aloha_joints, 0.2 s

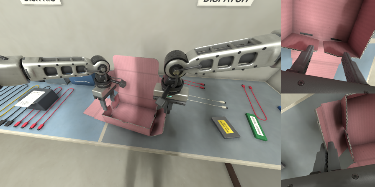R joints 105 32 -110 115 -82 78 -82, 368 -112 136, -3 -7 -100, 33 94 -7, 2. L joints 90 36 -103 94 -88 81 -52, 449 162 82, -8 4 -100, -94 34 9, 58. Torso joints 456. Base. Head 0 45. Camera 119 0 482, 71 0 -70, 0 -100 0
[1.572, 0.627, -1.803, 1.636, -1.535, 1.418, -0.915, 0.53, 1.833, 0.567, -1.925, 2.003, -1.435, 1.362, -1.428, 0.02, 0.456, 0.000, 0.000, 0.000, -0.002, 0.783]

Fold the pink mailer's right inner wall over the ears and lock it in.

[1.549, 0.620, -1.814, 1.622, -1.541, 1.399, -0.924, 0.55, 1.838, 0.408, -1.890, 1.858, -1.364, 1.440, -1.422, 0.00, 0.455, 0.000, 0.000, 0.000, -0.003, 0.783]
